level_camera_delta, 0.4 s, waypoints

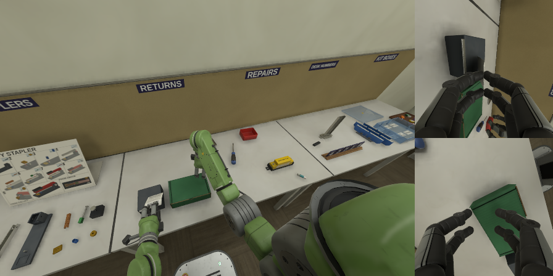R -29 667 409, -1 100 2, -17 2 -99, 41, tips 19 -29 146, 18 28 147, -18 28 147, -18 -28 147. L -244 659 218, -27 47 84, -14 -88 45, 0, tips 18 5 146, 18 -6 145, -18 -5 145, -18 6 146. Base. Camera 806, 0 71 71, 100 0 0

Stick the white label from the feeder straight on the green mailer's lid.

R499500501500500500499i500500500m500500500r500500500 L581496554500502500500t500487493i500517491m500516491r500484491 B500500500
